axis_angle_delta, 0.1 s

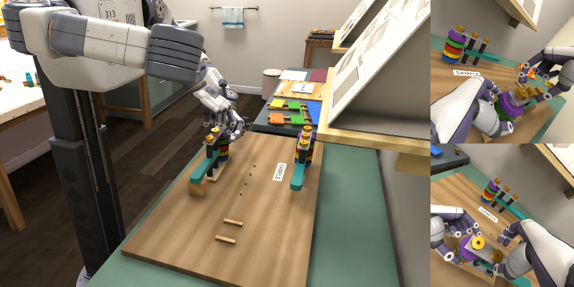R 382 64 160, 0 0 -100, 100 1 0, 40, tips 12 17 125, 24 72 125, 6 73 125, -10 40 66, -22 39 60. L 374 122 103, -23 -91 -34, -97 24 0, 32, tips 15 -14 124, 15 -77 126, 6 -45 63, -10 -43 56, -22 -42 51. Base. Camera 687 -747 567, -32 83 -46, 93 36 -1

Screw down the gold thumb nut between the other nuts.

right position: -1.0 0.2 0.0; rotation: -0.19 0.09 -0.98 0.2; gripper: 3.8; thumb: 0.4 0.3 0.0; index: 0.0 0.0 0.0; middle: 0.0 0.0 0.0; ring: 0.0 0.0 0.0; little: 0.0 0.0 0.0
left position: 0.0 0.0 0.0; rotation: 1.00 -0.01 0.02 0.1; gripper: 1.7; thumb: 0.0 -1.6 -0.2; index: 0.1 1.5 -0.3; middle: 0.0 0.0 0.0; ring: 0.0 0.0 0.0; little: 0.1 0.0 0.1
base: 0.0 0.0 0.0
